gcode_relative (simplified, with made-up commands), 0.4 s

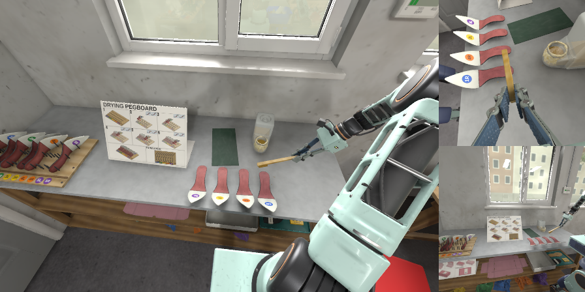R 504 -143 149, -2 58 -82, 100 6 2, 13. Base. Head 6 49. Camera -2 143 762, 66 7 -75, 10 -99 0

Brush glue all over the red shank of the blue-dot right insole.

G91 G1 X-48.0 Y-29.7 Z-61.3 A15.8 B1.7 C-0.3 S9.2
